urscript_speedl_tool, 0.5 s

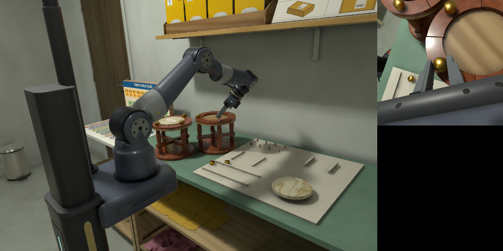R 130 368 1297, -61 77 18, 29 0 96, 25. Base. Camera 583, -2 31 95, 100 7 0

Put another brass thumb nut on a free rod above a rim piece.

speedl(in_tool([-0.014, -0.001, 0.018, 0.00, 0.00, 0.00]), a=5)
rq_move(255)
set_base([0.000, 0.000, 0.000])
